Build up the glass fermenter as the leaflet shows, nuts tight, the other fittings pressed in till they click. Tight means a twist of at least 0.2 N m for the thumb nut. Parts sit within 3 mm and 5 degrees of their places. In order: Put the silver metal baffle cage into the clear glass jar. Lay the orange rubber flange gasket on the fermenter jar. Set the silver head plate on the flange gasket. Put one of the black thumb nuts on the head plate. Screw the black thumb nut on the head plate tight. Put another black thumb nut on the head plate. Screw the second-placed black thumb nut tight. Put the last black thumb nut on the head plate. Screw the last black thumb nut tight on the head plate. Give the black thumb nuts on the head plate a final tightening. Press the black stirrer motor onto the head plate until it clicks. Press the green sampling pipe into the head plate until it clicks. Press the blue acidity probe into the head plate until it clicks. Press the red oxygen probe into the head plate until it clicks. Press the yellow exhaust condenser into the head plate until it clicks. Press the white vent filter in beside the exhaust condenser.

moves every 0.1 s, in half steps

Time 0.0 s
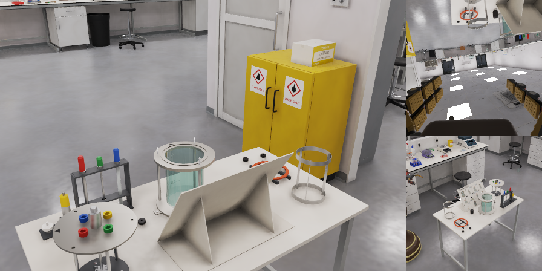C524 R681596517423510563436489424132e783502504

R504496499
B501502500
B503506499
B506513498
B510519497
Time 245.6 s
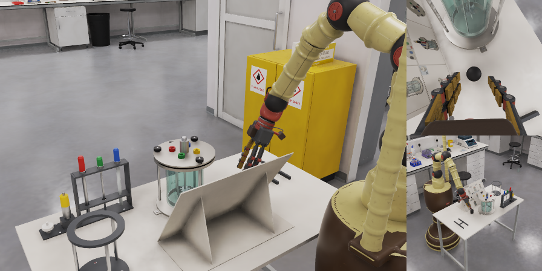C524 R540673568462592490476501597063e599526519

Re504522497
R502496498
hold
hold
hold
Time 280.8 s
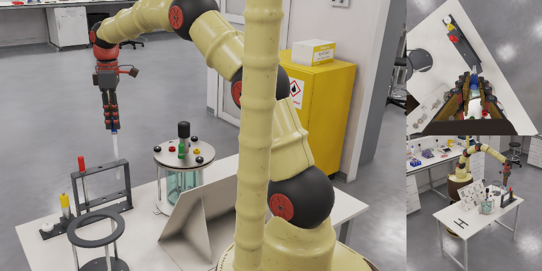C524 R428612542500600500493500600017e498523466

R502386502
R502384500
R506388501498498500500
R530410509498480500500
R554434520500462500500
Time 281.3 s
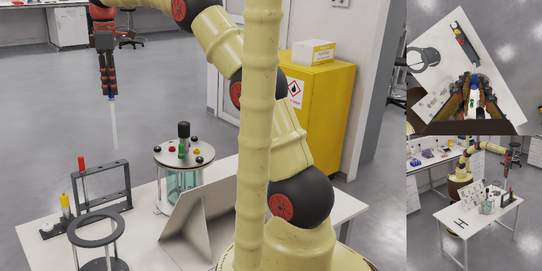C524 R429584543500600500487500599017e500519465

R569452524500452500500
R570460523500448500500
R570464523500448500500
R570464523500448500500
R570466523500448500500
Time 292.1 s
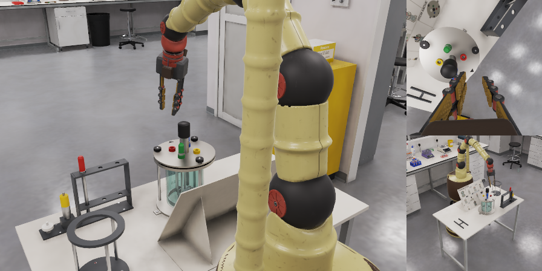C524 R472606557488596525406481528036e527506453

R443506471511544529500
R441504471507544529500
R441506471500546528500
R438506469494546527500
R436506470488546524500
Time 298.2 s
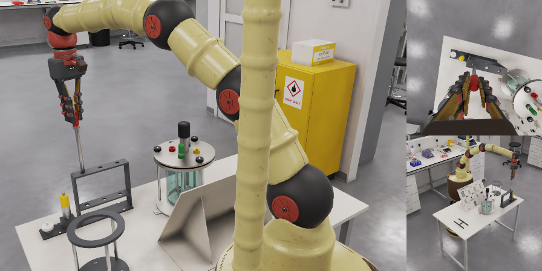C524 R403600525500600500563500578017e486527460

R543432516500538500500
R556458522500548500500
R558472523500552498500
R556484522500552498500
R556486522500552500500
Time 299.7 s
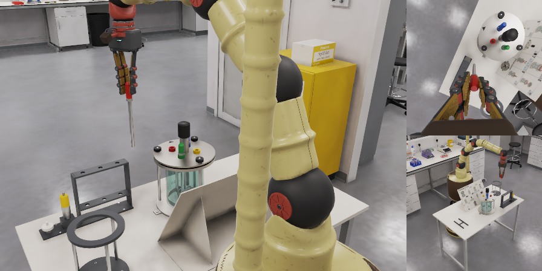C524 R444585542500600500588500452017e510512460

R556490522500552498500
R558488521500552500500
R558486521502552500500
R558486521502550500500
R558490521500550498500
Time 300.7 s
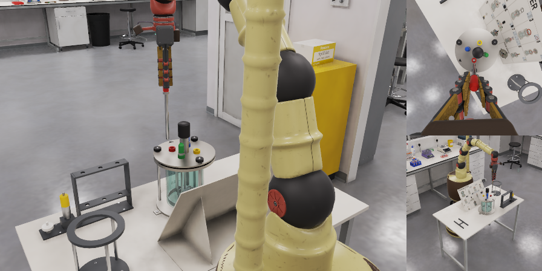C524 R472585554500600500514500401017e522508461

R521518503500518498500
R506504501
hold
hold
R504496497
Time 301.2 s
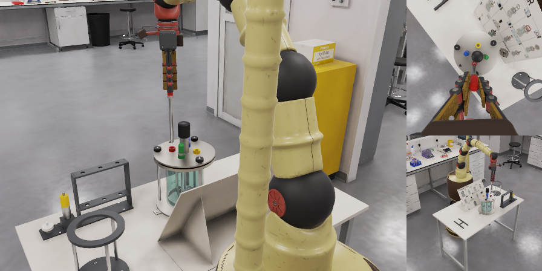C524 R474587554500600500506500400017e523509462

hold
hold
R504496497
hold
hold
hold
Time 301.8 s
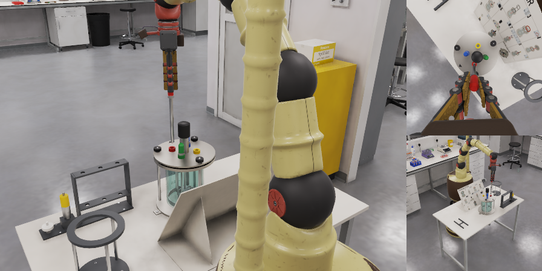C524 R475587554500600500506500400017e523508462

R502500498
R501504496500500502500
R501506494
R503506493502500502500
R503506493
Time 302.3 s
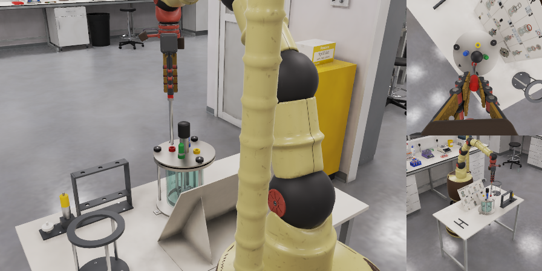C524 R475590554499600501506501400017e523508461

R501508496
R502508498
R502508498
R502508498
R502508498
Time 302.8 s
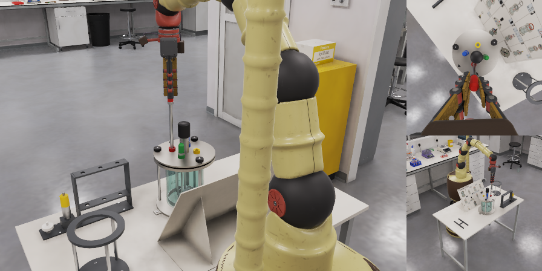C524 R474593553499600501506501400017e523508461

R502508498
R502506498
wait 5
R502496498
hold
hold
R502522498
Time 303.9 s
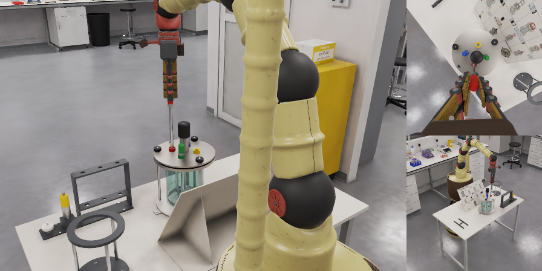C524 R474594553499600501506501400017e523508461

R502550498
R502568498
R502566500
R502564498
R504562497502500502500
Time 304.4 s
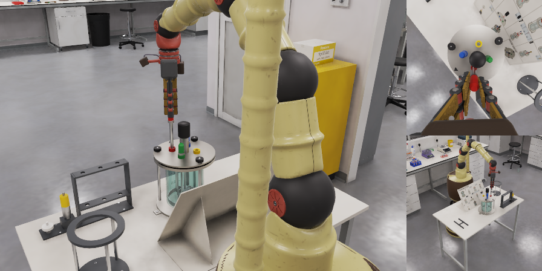C524 R474610554499600501506501400017e521512464

R504566497
R504578497
R502580500
R502570498
R502546498
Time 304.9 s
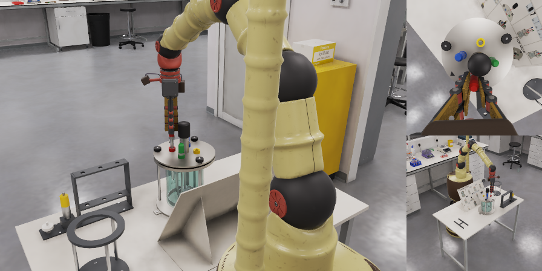C524 R474626554499600502506502400017e519516468

hold
hold
hold
R502508498
R502512498
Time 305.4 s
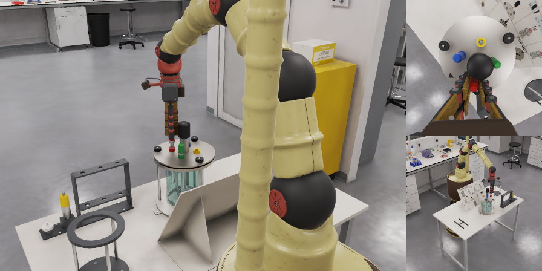C524 R474628554499600501506501400017e519517468

R504514497
R504516497
R504516497
R504516497
R504516497
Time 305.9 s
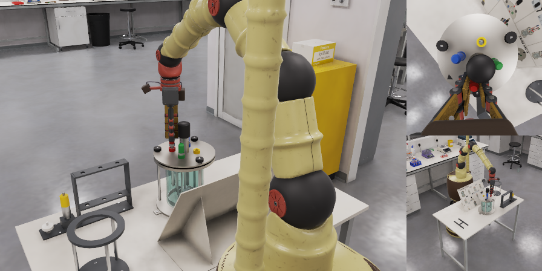C524 R474632554499600501506501400017e519518469

R504516497
R504514497
R504514497
R504514497500500498500
R504518497
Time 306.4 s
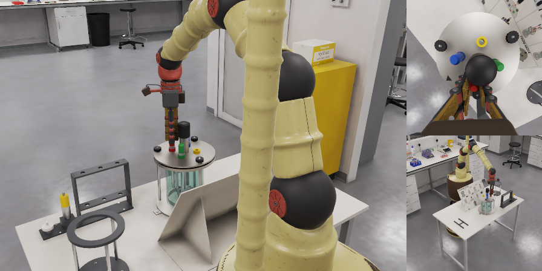C524 R474633554499600501506502400017e518518470

R504522497
R502498500
hold
hold
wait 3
R504494497
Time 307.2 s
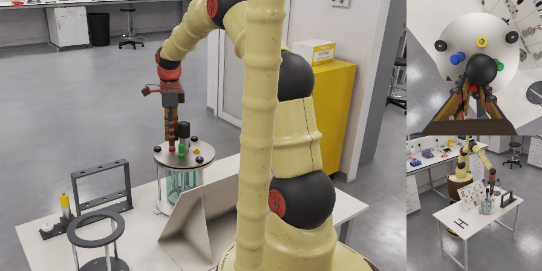C524 R474634554500600501506501400017e518519470

R504492497
hold
hold
R502492498502500500512
hold
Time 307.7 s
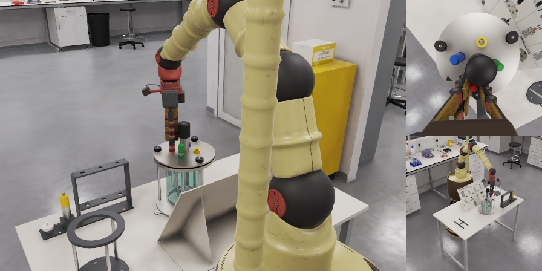C524 R474634554499600501506502400017e519518469

R502492498500500500500
hold
hold
hold
hold
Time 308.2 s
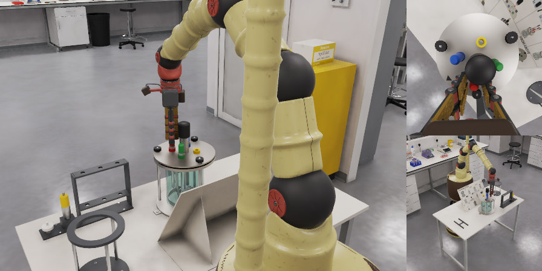C524 R474633554500600501506501400029e518518469

hold
R502462498500500500513
R500426498
R491402497504498501500
R478412487507496503500
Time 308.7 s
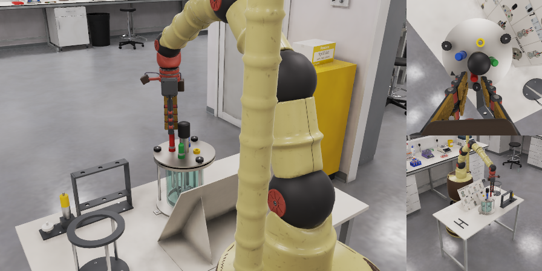C524 R474623554499600502506502400030e520514465

R448446476516490510500
R419490462525484516500
R404516454534482521500
R401522453536482525500
R403524452530480524500
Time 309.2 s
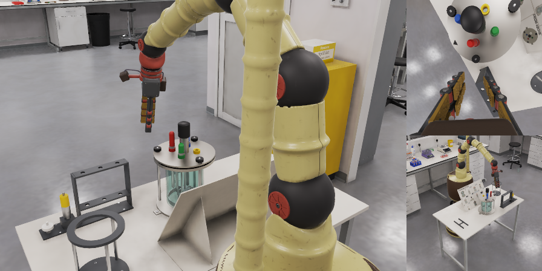C524 R453617545484596525517527405042e520508451

R406526456523480519500
R406526458512482512500
R406530454505482505500
R406526454503482504500
R407526452500480502500
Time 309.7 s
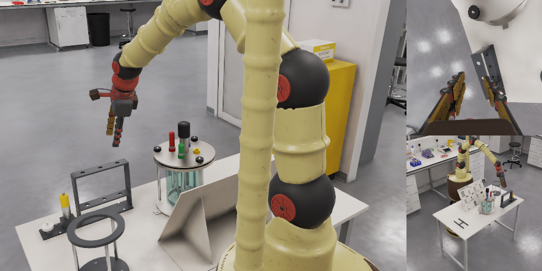C524 R427625533471591531530539413042e512510447

R407524452498480500500
R407526452495482497500
R408528454488482486500
R410530454480482477500
R414538457477482469500
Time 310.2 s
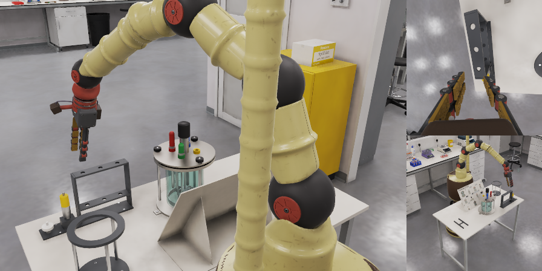C524 R402632521477595519547528416042e494521451

R425548459475484468500
R446566468477488469500
R471582480482492476500
R490582489490496487500
R503566495
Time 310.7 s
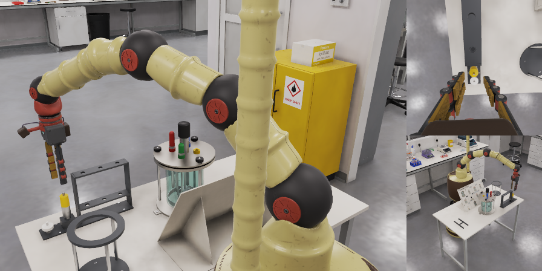C524 R388651515500600500559500419042e472545460

R506536497
Re491538506
R502498500500500500500
R502498500
hold
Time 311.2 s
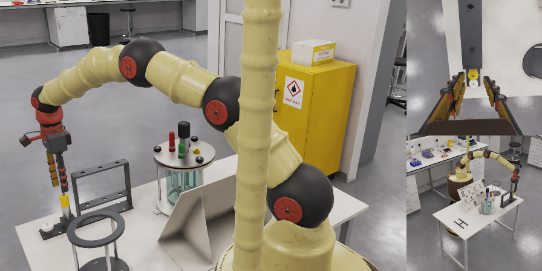C524 R388656514500600500559500419042e470548461

hold
hold
R506494499
R506494501
hold
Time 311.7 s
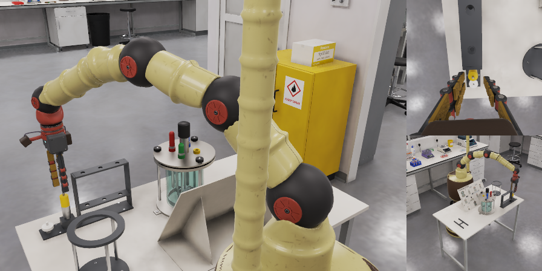C524 R389656515500600500559500419042e471548461

hold
hold
R500518500
R498540500
R500554500
R500548500
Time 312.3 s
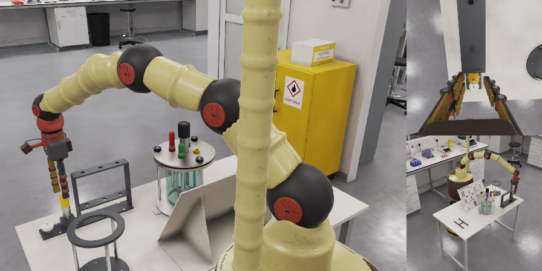C524 R388663515500600500559499419042e469552462

R504536497
R504524497
R504510499
R504502499
hold
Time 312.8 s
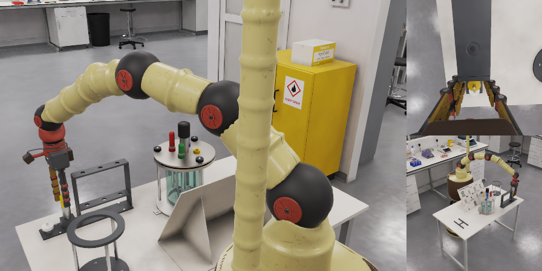C524 R388670515500600500559500419042e468556463

hold
hold
R502496500500500500460
R502496500500500500460e498526502
R504496499500500502460
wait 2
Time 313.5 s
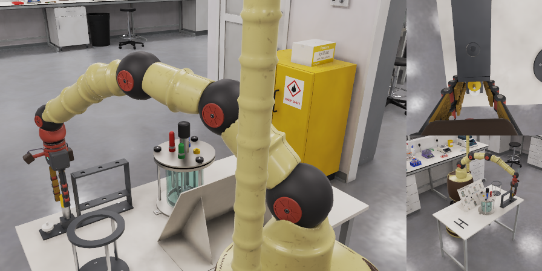C524 R388670515499600500559500419036e468556462

R502496500500500500460
hold
hold
hold
hold
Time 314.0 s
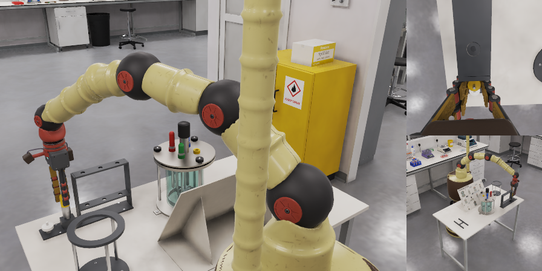C524 R388670515500600500559500419025e468556463

hold
hold
R504462499
R502424500
R502390500
R504386497
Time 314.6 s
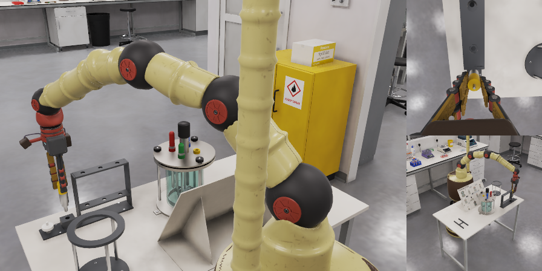C524 R388655515499600500559501419025e471549461

R504384499
R505384503500498498500
R517388507500488498500
R532392511500478500500
R553402516498466500500
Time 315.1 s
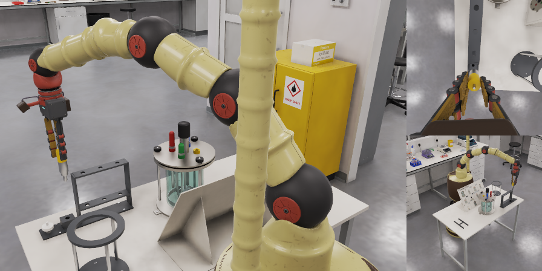C524 R392627516499600500567501426025e477536458

R566408520498458500500
R574424523498452500500
R577436526500448500500
R577448526500448498500
R577454524500448498500
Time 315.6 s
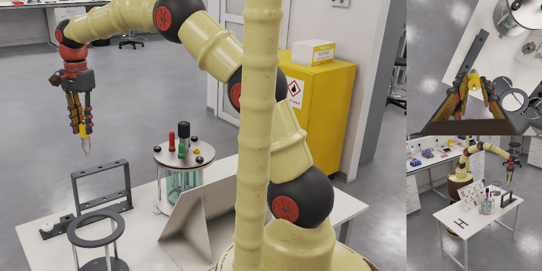C524 R412610522499600500593501463025e491523457

R579458524500448498500
R579460524500448500500
R579460526500448500500
R579462524498448500500
R579462524498448498500
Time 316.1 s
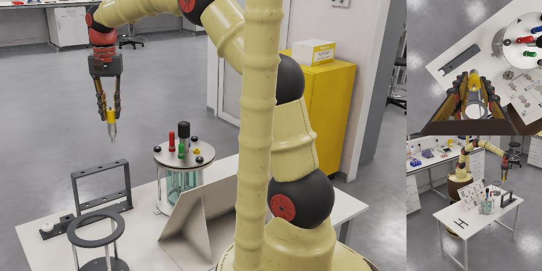C524 R432601529499600500599501510025e504514455

R577462526500448498500
R577462526500448500500
R577462524500448500500
R579462524500448500500
R579460524500448500500
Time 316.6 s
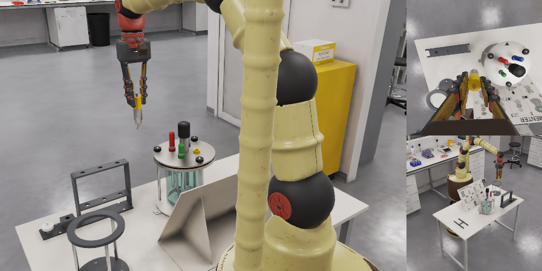C524 R452592535499600500584501555025e515508453

R579462524500448500500
R577462526500448500500
R577464526500450500500
R577466524500450500500
R579470524500448500500
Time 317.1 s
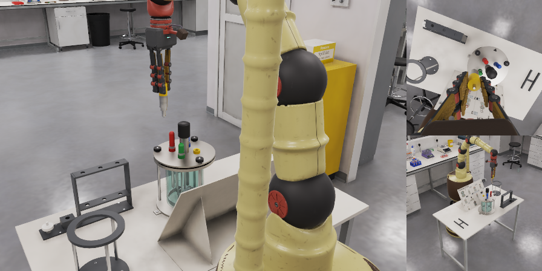C524 R472583542499600500549500587025e524504452

R579472524500448500500
R579480524500448500500
R577494524500448498500
R572520523500450498500
R566546520500454500500
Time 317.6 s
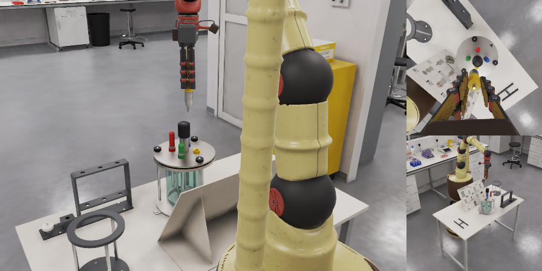C524 R492584549500600499505501600025e531503453

R547574513500470500500
R523592504502486500500
R506600497502494500500
R501596496
R501578496
